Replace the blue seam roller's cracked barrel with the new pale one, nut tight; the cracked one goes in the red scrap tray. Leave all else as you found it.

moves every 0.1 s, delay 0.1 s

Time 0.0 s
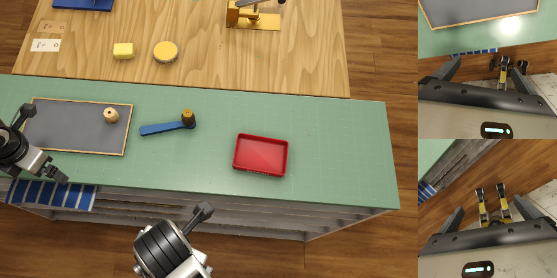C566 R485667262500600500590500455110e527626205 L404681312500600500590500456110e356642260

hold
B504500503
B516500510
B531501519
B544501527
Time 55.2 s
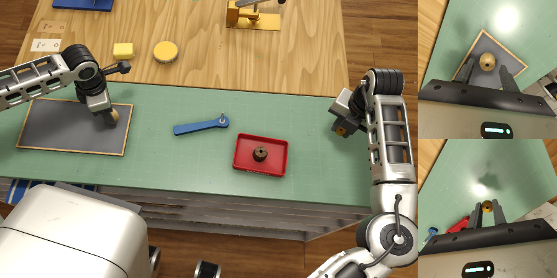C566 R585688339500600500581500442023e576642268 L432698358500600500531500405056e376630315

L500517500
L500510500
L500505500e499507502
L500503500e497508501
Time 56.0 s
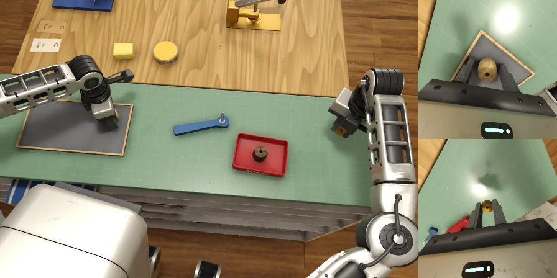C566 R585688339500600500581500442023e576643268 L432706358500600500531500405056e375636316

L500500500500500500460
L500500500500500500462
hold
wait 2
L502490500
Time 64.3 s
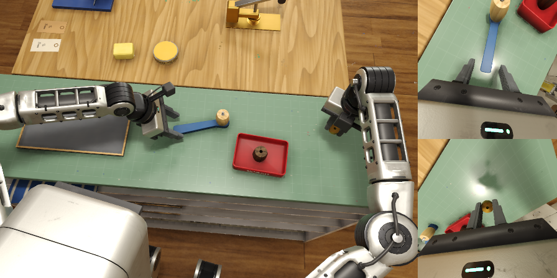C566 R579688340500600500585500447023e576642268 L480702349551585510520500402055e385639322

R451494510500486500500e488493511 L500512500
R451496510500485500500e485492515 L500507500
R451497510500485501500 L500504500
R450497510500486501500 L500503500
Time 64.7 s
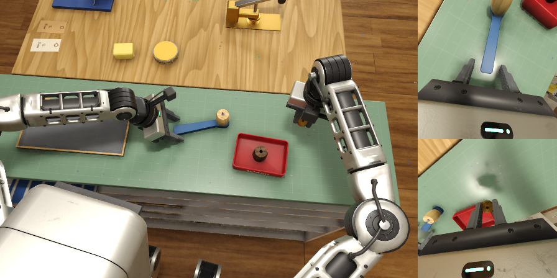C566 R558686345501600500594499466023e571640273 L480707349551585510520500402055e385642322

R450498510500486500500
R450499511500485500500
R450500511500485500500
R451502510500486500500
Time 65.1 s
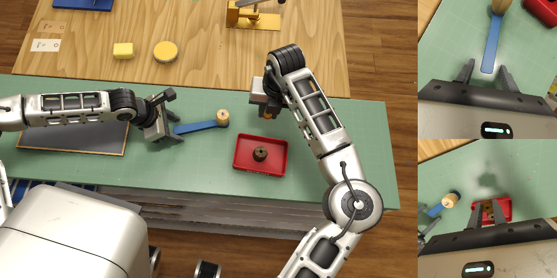C566 R535685350500600500599500488023e562639281 L480708349551585510520500402055e385642323

R451503510500486500500
R453502510500486501500
R463501508501489501500
R476501505501493500500
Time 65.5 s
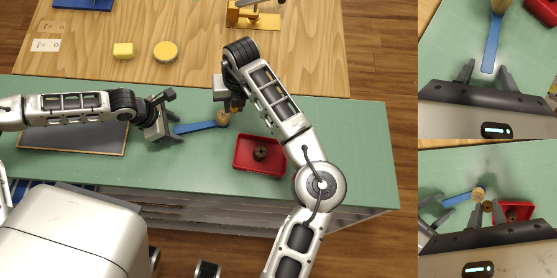C566 R515686354500600500600500509023e548639290 L480708349551585510520500402055e385642323

R489501502
hold
R500500500
L500500500500500500460
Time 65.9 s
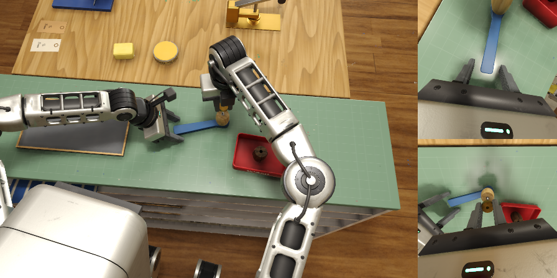C566 R510686355500600500599500513023e544639292 L480708349551585510520500402055e385642323

L500500500500500500460
L500500500500500500460
hold
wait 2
R500508500
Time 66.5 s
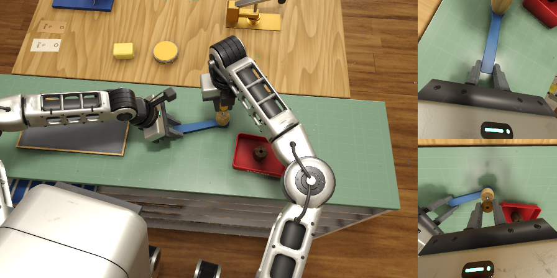C566 R510686355500600500599500513023e544639292 L480708349551585510520500402027e385642322

R500515500
R500515500
R500511500
R500507499
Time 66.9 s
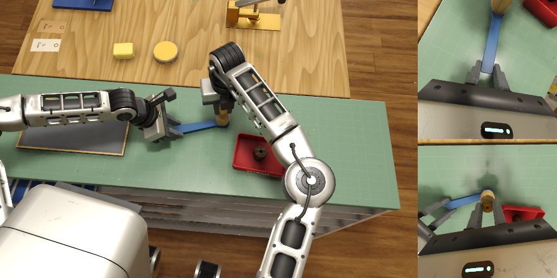C566 R510691355500600500599500513023e545642292 L480708349551585510520500402027e385642322

hold
hold
hold
R500502500
R500504500500503500500
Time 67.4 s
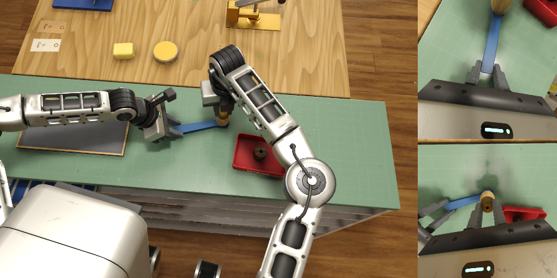C566 R510693355500600500599500513023e545643292 L480708349551585510519500402027e385642322

R500503500500523500500e499497500
R499501500500544500500
R499501500500553500500
R499501500500554500500
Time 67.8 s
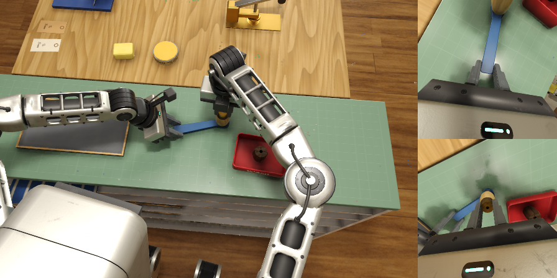C566 R510694355500600500591500459023e545642292 L480708349551585510519500402027e385642322

R499501500500555500500
R499501500500555500500
R499501500500555500500e499494498
R499501500500555500500
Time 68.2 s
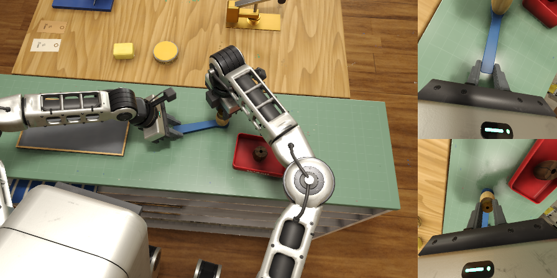C566 R510694355500600500531500405023e545640292 L480708349551585510520500402027e385642322

R499501500500555500500
R499501500500555500500
R499501500500555500500
R499501501500555500500
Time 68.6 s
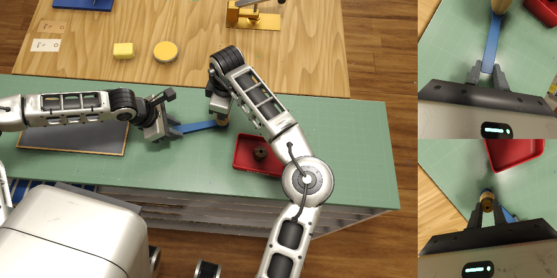C566 R510694355500600500450500413023e544638291 L480708349551585510520500402027e385642322

R499501501500555500500
R499501500501555500500e498492499
R499501500501555500500
R500501501500554500500
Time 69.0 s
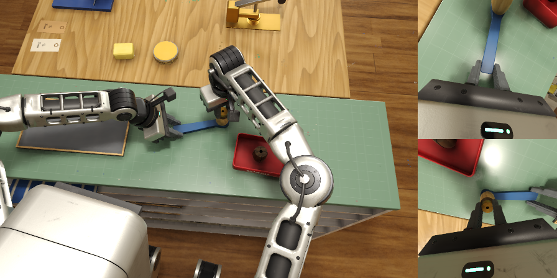C566 R510694355500600500402500479023e543636291 L480708349551585511520500402027e385642322

R500501501500554500500 L501500500500500500500
R500501501500555500500
R500501500500555500500
R500501500500555500500
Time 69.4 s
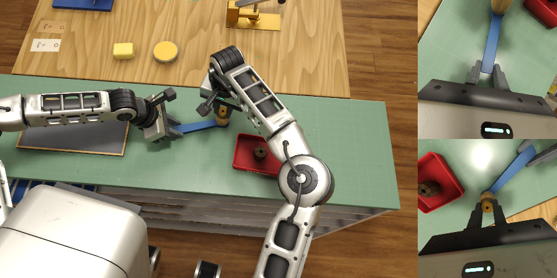C566 R510694355500600500413500549023e542634291 L480708349551585510520500402027e385642323

R500501500500555500500
R500501500500555500500e494491499
R500501500500555500500
R500501500499555500500
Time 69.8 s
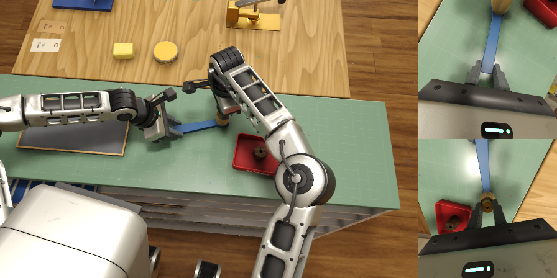C566 R510694355500600500488499599023e540630290 L480708349551585511520500402027e385642323

R500501500499555500500
R500501500500551500500
R500501499500532500500
L500500500
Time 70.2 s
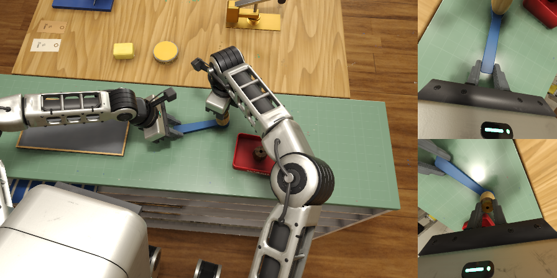C566 R510694355500600501552500586023e539628290 L480708349551585511520500402027e385642323

hold
hold
R500501500500497500510
R500501500500490500500
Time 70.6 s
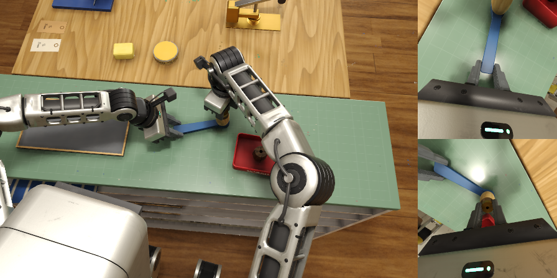C566 R510694355500600501554500584025e539628289 L480708349551585510520500402027e385642323

R500501500499471500500
R500500500500454500500
R501500500500447500500
R501499500500445500500
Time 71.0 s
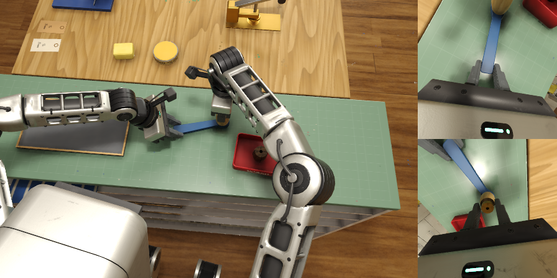C566 R510694355500600500497500600033e541631290 L480708349551585510520500402027e385642323

R500500500500445500500
R500500500500445500500
R500500500500445500500
R500500501501445500500e503503500
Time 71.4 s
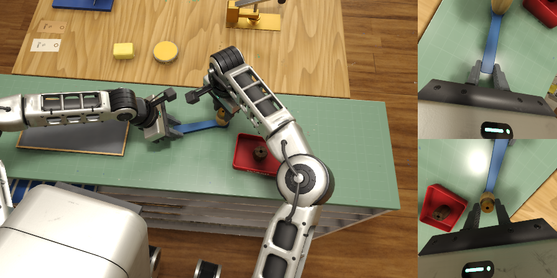C566 R510694355500600499431500572033e542633291 L480708349551585510520500402027e385642323

R500500500500445500500
R499500500500445500500
R500500500500445500500
R500500500500445500500
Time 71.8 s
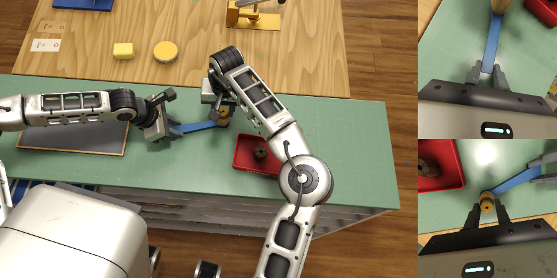C566 R510694355500600500401500486033e543636291 L480708349551585510520500402027e385642323

R500500500500446500500
R500500500500446500500
R500500500500445500500
R500501500500445500500e501502500
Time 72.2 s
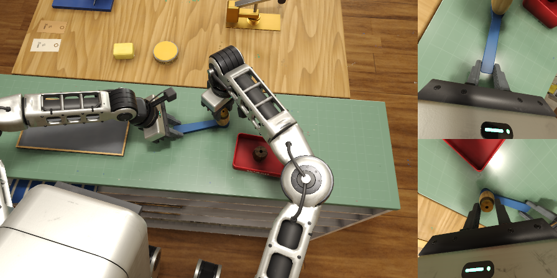C566 R510694355500600500435500424033e544638291 L480708349551585510520500402027e385642323

R500501500500445500500
R500499500500445500500
R500500500500445500500
R500500500500445500500
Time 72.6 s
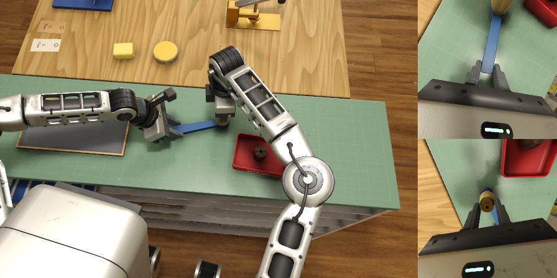C566 R510694355500600500523500403033e545640292 L480708349551585510520500402027e385642323

R500500500500445500500
R500500500500445500500
R500500500500445500500
R500500500500445500500
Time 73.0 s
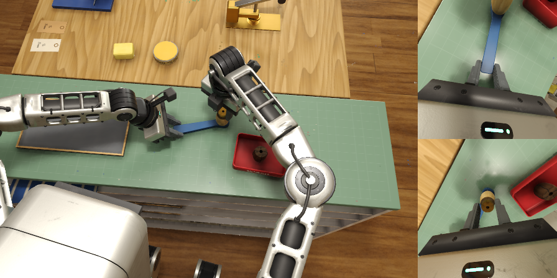C566 R510694355500600500588500452033e545642292 L480708349551585510520500402027e385642323

R500500500500445500500
R500501500500449499500e499501501
R500500500500469500500
R500499500500489500500
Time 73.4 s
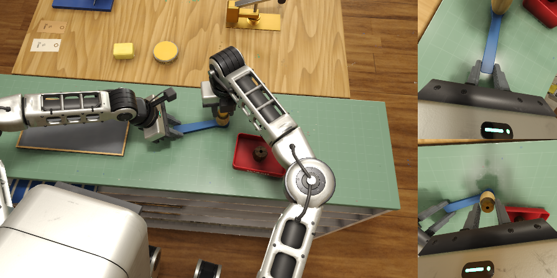C566 R510694355500600500598500519033e545643292 L480708349551585510520500402027e385642323

R500500500
R500500500500500500467
hold
R500500500
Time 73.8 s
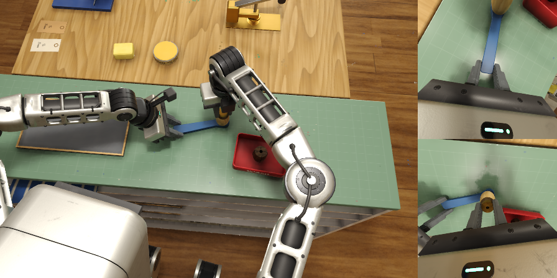C566 R510694355500600500598500520023e545643292 L480707349551585510520500402027e385642323

hold
R499500500500504500500
R499500500500524500500
R500500500500544500500
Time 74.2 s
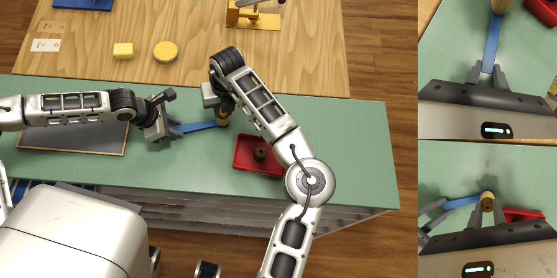C566 R510694355500600500599500513023e545643292 L480708349551585510520500402027e385642323

R500500500500553500500
R500500500500555500500
R500500500500555500500e499495499
R500500500500555500500
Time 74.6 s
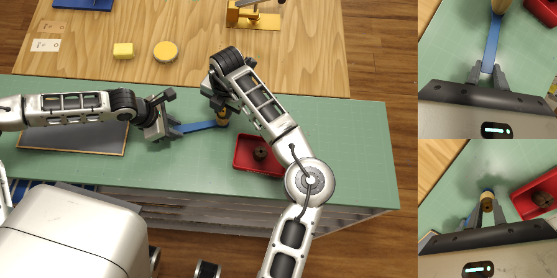C566 R510694355500600500572500430023e545641292 L480708349551585510520500402027e385642323

R500500500500555500500
R499500500500555500500
R499500500500555500500
R500500500500555500500e498493499
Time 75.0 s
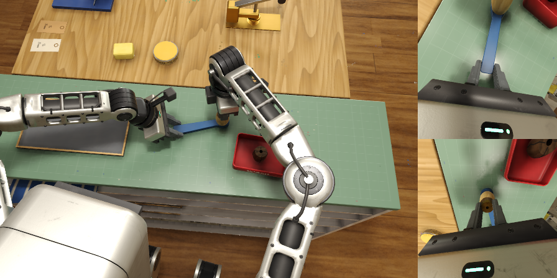C566 R510694355500600500496500400023e544640292 L480708349551585510520500402027e385642323

R500500500500555500500
R500500500500555500500
R500500500500555500500
R500500500500555500500
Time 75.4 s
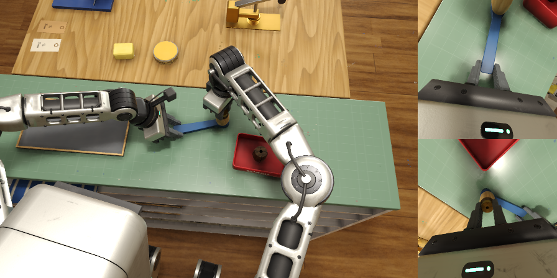C566 R510694355500600500423500436023e544638291 L480708349551585510520500402027e385642323

R500500500500555500500
R500500500500555500500
R500500500500555500500e497492498
R500500500500555500500
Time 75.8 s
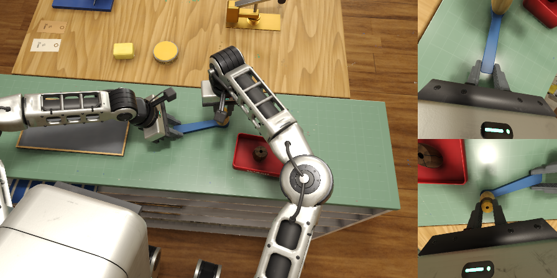C566 R510694355500600500400500503023e543636291 L480708349551585510520500402027e385642323

R499500500500555500500
R500500500500554500500
R500500500500554500500
R500500500500555500500
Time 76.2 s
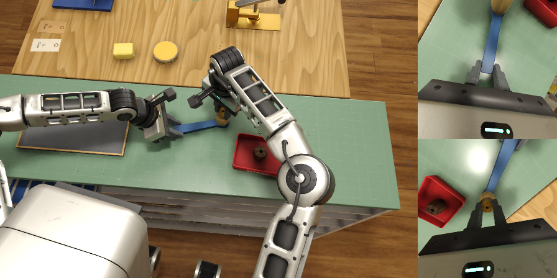C566 R510694355500600500435500576023e542633291 L480708349551585511520500402027e385642323

R500500500500555500500
R500500500500555500500
R500500500500555500500e494491498
R500500500500551500500
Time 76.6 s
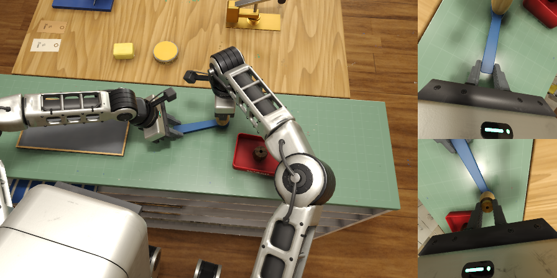C566 R510694355500600500523500597023e540630290 L480708349551585511520500402027e385642323

R499500500500532500500
hold
R500500500500502500500
hold
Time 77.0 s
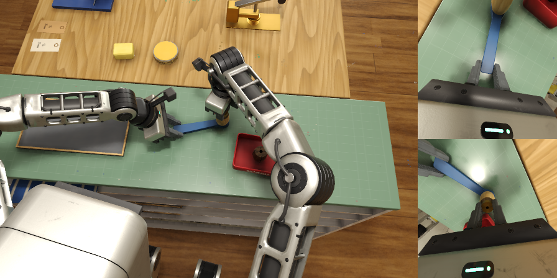C566 R510694355500600500550500587023e539629290 L480708349551585510520500402027e385642322

hold
R500500500500496500510
R500500500500489500500
R500500500500472500500
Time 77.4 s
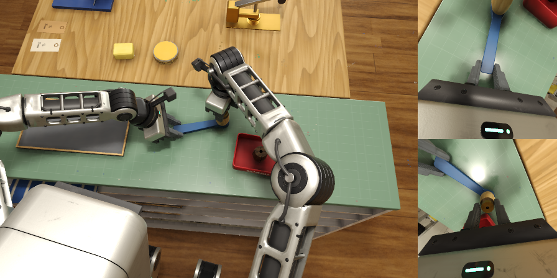C566 R510694355500600500546500589033e539629290 L480708349551585511520500402027e385642323

R500500500500455500500
R500500500500447500500
R500500500500445500500
R500500500500445500500
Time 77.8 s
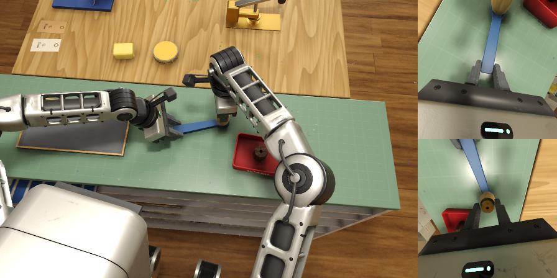C566 R510694355500600500470500595033e541632290 L480708349551585510520500402027e385642323

R501500500500445500500
R501501500500445500500
R500500500500445500500
R499500500500445500500
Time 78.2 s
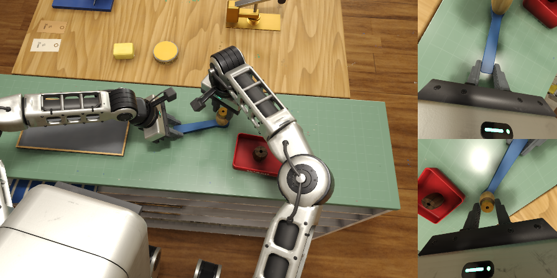C566 R510694355500600499409500542033e543635291 L480708349551585510520500402027e385642323

R500500500501446500500e502501500
R500500500501446500500
R500500500500445500500
R500501500500445500500
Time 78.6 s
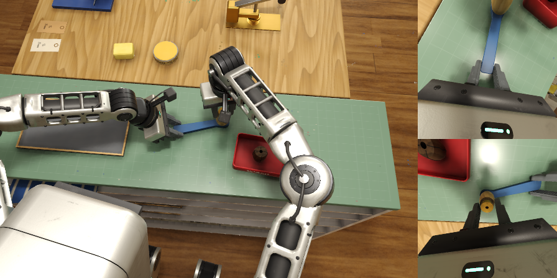C566 R510694355500600500408500461033e543637291 L480708349551585511520500402027e385642323

R500500500500445500500
R500499500500445500500
R500500500500445500500
R500501500500445500500
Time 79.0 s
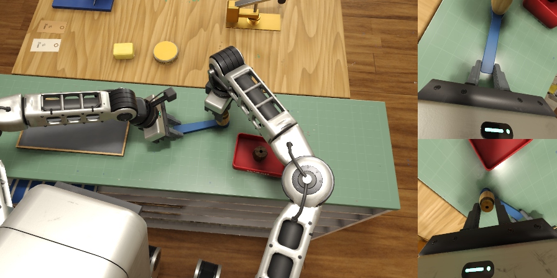C566 R510694355500600500458500409033e544639291 L480708349551585510520500402027e385642323

R500500500500445500500
R500500500500445500500
R500500500500445500500
R500500500500445500500e500500500
